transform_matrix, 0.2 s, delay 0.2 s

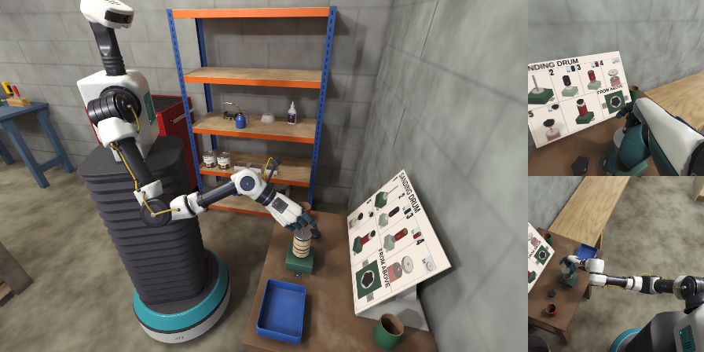R 574 -424 180, 60 23 -76, 42 -90 7, 51, tips 15 2 124, 15 92 126, 6 43 74, -10 40 66, -22 39 59. Base. Camera 355 -982 717, 13 83 -54, 99 -16 -1
matrix: 0.677 0.421 0.604 0.574 0.361 -0.905 0.226 -0.424 0.641 0.065 -0.765 0.180; gripper: 0.051; thumb: 0.015 0.002 0.124; index: 0.015 0.092 0.126; middle: 0.006 0.043 0.074; ring: -0.010 0.040 0.066; little: -0.022 0.039 0.059
base: 0.000 0.000 0.000

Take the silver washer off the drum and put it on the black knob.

matrix: 0.646 0.258 0.718 0.543 0.175 -0.966 0.190 -0.452 0.743 0.003 -0.670 0.178; little: -0.021 0.039 0.059
